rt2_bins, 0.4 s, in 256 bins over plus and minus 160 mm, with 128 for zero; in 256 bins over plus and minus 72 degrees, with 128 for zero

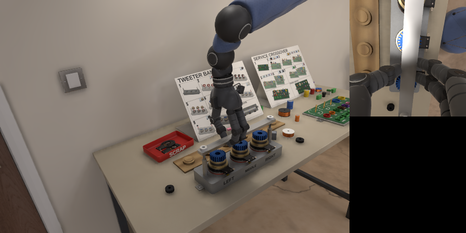R 700 52 999, -5 -4 -100, -98 17 5, 21, tips 0 -21 175, 15 23 178, -15 22 178. Base. Camera 296 594 1382, 71 -58 -40, -66 -74 -11

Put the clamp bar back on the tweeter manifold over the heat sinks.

0 128 128 126 128 128 128 245 128 128 128 128 128 128 128 128 128 128 128 128
